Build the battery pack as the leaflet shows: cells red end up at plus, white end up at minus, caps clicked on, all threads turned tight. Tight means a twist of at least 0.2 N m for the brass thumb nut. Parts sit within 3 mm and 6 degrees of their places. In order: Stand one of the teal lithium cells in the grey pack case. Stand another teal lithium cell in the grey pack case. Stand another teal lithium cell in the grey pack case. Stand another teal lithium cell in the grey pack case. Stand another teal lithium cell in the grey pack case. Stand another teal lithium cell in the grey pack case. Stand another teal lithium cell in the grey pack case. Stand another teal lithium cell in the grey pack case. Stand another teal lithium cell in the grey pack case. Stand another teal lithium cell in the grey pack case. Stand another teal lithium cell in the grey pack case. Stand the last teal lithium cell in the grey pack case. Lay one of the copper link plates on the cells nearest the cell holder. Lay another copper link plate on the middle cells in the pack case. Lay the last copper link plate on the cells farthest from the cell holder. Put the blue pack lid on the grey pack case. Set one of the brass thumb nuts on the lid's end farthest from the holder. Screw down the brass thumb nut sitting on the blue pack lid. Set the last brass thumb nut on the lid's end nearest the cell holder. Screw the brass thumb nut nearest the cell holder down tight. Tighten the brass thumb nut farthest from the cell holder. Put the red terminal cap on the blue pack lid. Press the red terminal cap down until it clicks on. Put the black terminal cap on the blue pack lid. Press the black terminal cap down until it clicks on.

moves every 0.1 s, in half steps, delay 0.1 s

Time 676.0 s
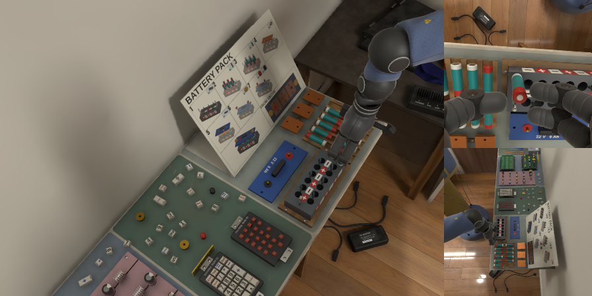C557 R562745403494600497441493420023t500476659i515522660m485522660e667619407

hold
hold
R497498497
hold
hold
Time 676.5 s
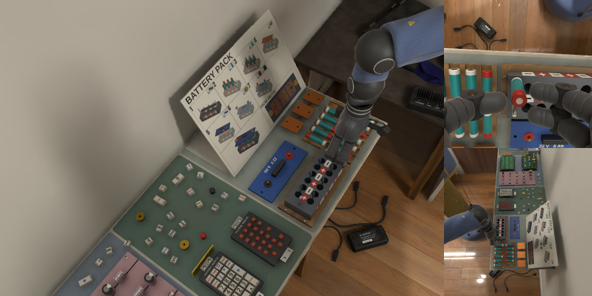C557 R562746403496600495441494420023t500476659i515522660m485522660e664619408

R499506497e497502501
R499512497
R499512497
R501510498
R501504498
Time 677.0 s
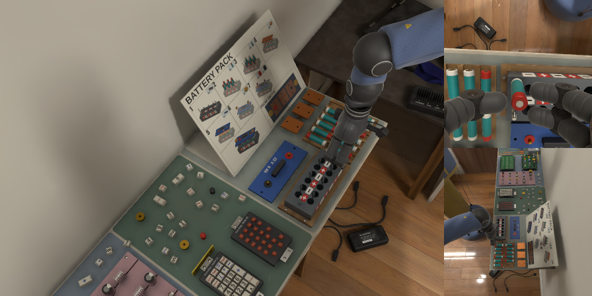C557 R562749403496600495441494420023t500476659i515522660m485522660e664620408

hold
hold
hold
Rt500506500i500495500m500495500
hold
Ri500495500m500495500
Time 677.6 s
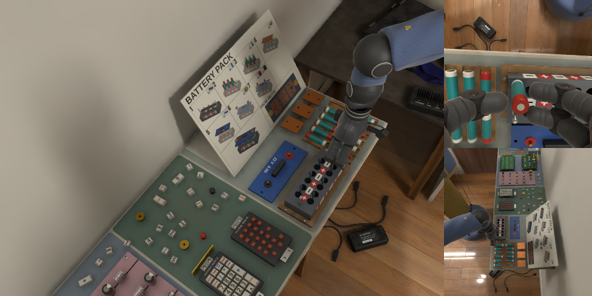C557 R562749403496600495441494420016t500481659i515519660m485519660e664620408

Rt500503500i500495500m500495500
Rt500503500i500495500m500495500
Rt500503500i500495500m500495500
Rt500499500i500494500m500495500
Rt500501499i500499499m500499499
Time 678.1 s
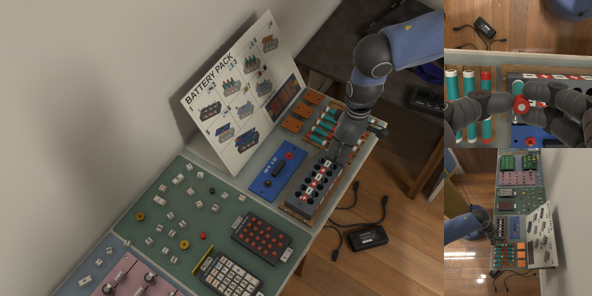C557 R562749403496600495441494420008t500483659i515513661m485513661e664620408

Rt500503497i500498498m500498498
Rt500507496i500498497m500498497
Rt500506497m500497498
R499494497t500506498i500496498m500496499
R499480497t500505498i500495498
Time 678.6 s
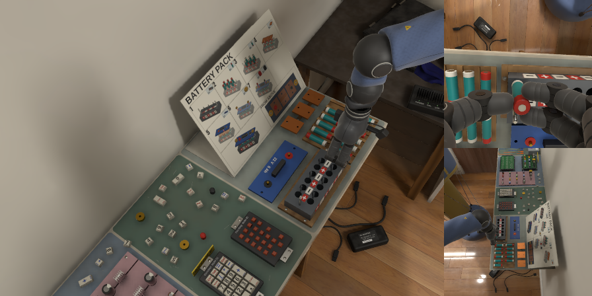C557 R562749403496600495441494420006t500485658i515513660m485513659e664620408

R499460497m500495498
R494444494500502500500
R488438490500506500500
R478450483500514500500e488476498
R463476471500526500500e472494504
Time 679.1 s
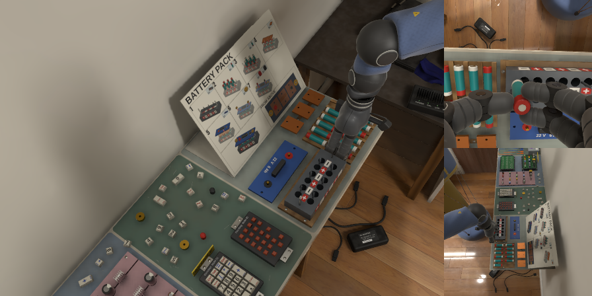C557 R560737401496600496436494423005t500485658i515512660m485513660e664614407

R450492461500536500500e458508507
R439498453497544501500e453516508
R435498448497548501500e447520508
R435498448499550502500e443522507
R437498448499548502500e444516505
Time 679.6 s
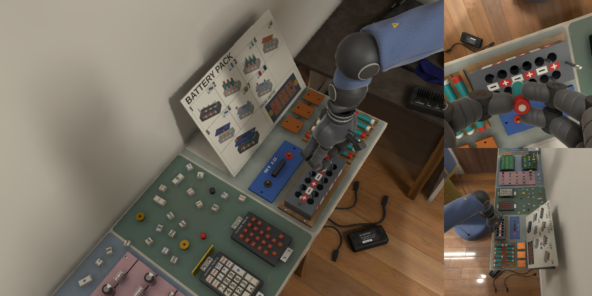C557 R545736391494600497413493451005t500485658i515512660m485513660e653616409

R439500449499546502500e446514504
R446502458499540502500
R456508467499532502500
R470522476499522502500
R485542487499510502500
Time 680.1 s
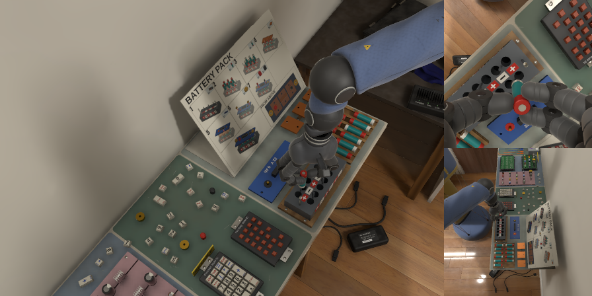C557 R531739379492600499401492488005t500485658i515512660m485513660e636621410

R496548494499504502500
R499538496
R499522497
R499506497
hold
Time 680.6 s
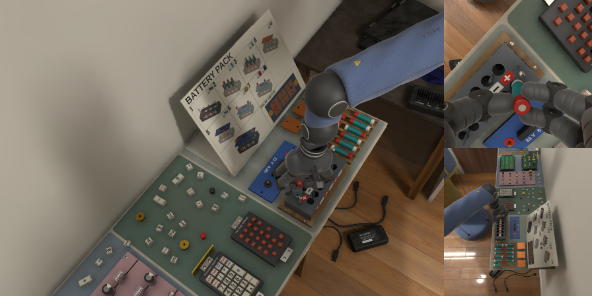C557 R530748379491600499401491490005t500485658i515512660m485513660e634628410

hold
hold
R501500503
R503504505e506498500
R501506503e502500501
R500504500
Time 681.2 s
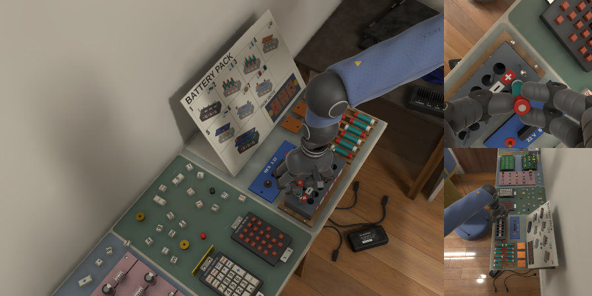C557 R531749380491600499401491490005t500485658i515512660m485513660e635628410

R498502499
R501510496
R499516497
R499526497
R499518496
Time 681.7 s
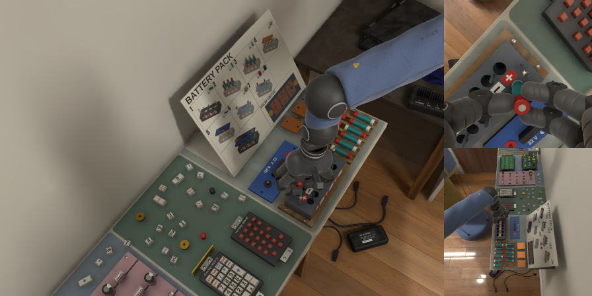C557 R531753380491600499401491490005t500485658i515512660m485513660e634631410

hold
hold
hold
Rt500502499i500498499m500497499
Rt500500499i500499500m500499500
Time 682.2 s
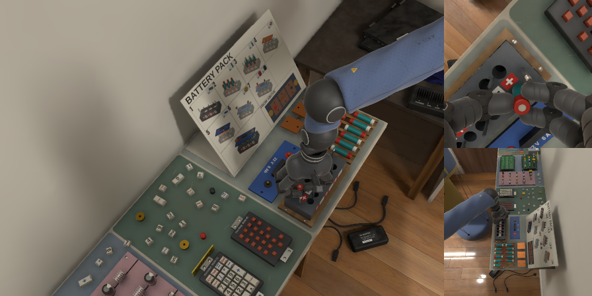C557 R531754380491600499401491490005t500485658i515512660m485513660e634631410

Rt500499500i500502500m500502500
Rt500498500i500503500m500503500
Rt500496500i500504500m500504500
Rt500494500i500506500m500506500
Rt500496500
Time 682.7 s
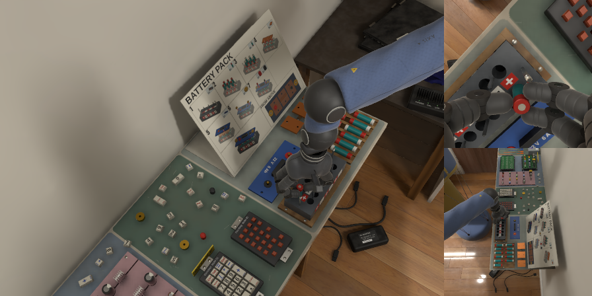C557 R531754380491600499401491490013t500481658i515516660m485516660e634631410

hold
hold
hold
R500484500
R500460500
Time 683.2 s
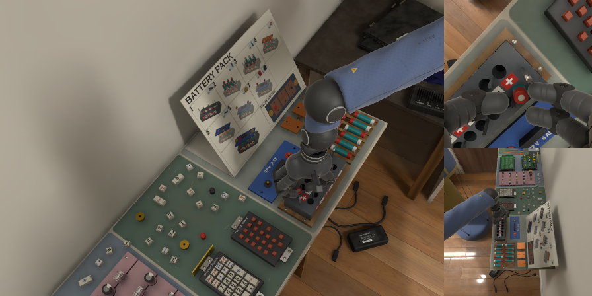C557 R531754380491600499401491490020t500478658i515520660m485520660e635631410

R510448509500496500500
R526454529500488500500
R542468551499480502500e566472498
R558482569499476502500e581480497
R567490580499472502500e586488494
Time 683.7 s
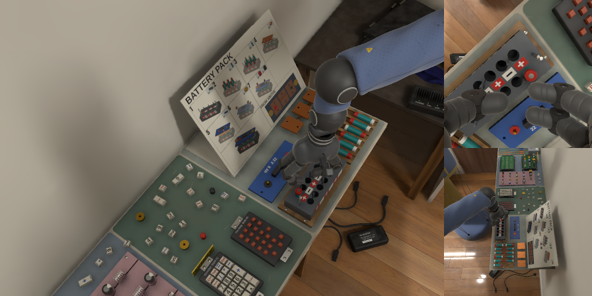C557 R538744389490599498403490479020t500478658i515520660m485520660e648623410

R567492585499470502500e582490493
R567496585499470502500e576492491
R569496585499470502500
R569498585499470502500
R569498585501470503500
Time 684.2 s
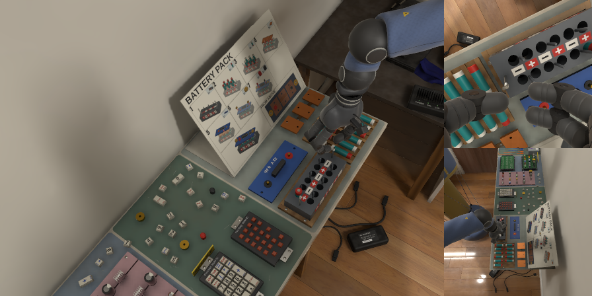C557 R557743413489599493413487453020t500478658i515520660m485520660e669621407

R567504585501470503500e543498491
R567512585499470502500e525496493
R566522582500470500500e520504496
R565534580500472500500e511516499
R559542571500476500500e499516502
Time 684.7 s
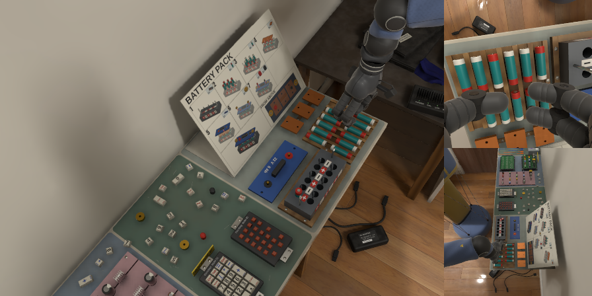C557 R575748436489599488430484430020t500478658i515520660m485520660e677621405

R549544558502480501500
R531538539502484501500
R519532521502490501500
R506522506
R502508501
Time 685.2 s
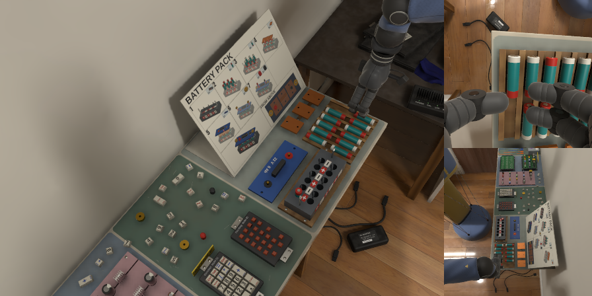C557 R586759449490598486442482421020t500478658i515520660m485520660e676625406

hold
R499496497
hold
R497508497
R497530495
R497540495500498500500
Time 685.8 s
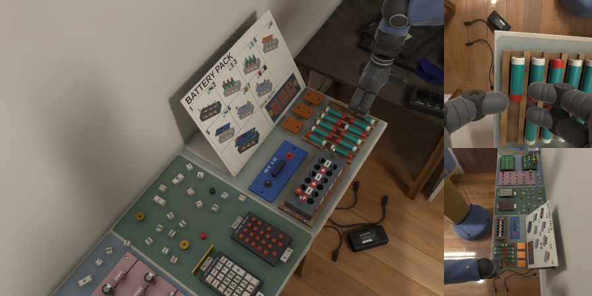C557 R585762449490599486442483421020t500478658i515520660m485520660e675628406

R499536496
R499522496
hold
hold
Ri500501501m500501501
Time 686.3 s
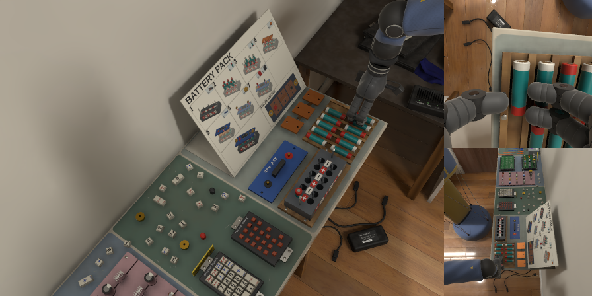C557 R585768448490598486442482420019t500478658i515519659m485520659e674631407

hold
Rt500506500i500496501m500496501
hold
Ri500496500m500496500
Rt500503500i500495500m500495500
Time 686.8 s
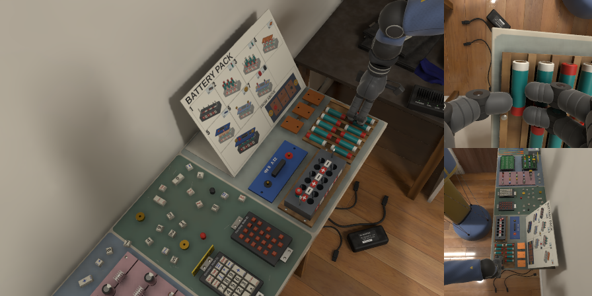C557 R585768448490598486442482420011t500483658i515516660m485516660e674631407

Rt500499500i500499500m500499500
Rt500502498i500498499m500498499
Rt500504497i500496498m500496498
Rt500505497m500496498
Rt500506497i500495498m500495498
hold
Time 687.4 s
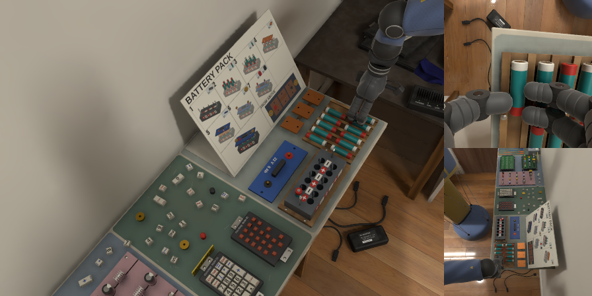C557 R585768448490598486442482420011t500482658i515516660m485516660e674631407

R499498497
R499496497
R499480497e497488501
R499452496502500501500e511476497
R495438484507500511500e542476486
R488444467514498523500
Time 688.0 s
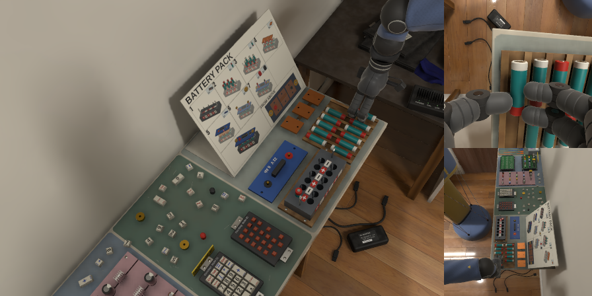C557 R585761448487598488443483420011t500482659i515515660m485515660e679626405

R484454453521496534500e618500460
R480464443526496544500e635514447
R476472438528494549500
R473474435530494552500
R471476432531494554500
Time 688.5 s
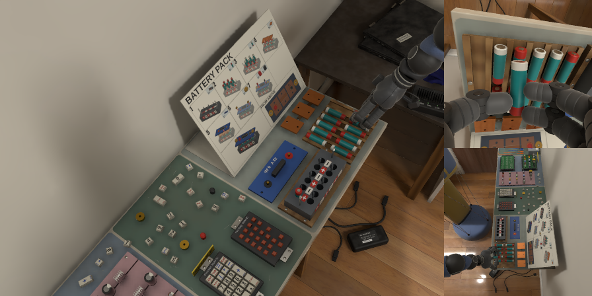C557 R578751433450586509454483413011t500482659i515515660m485515660e713631391

R471478432532494557500
R473484433532494557500e587570431
R474488437531494554500
R475492441530496552500
R477498442530496550500
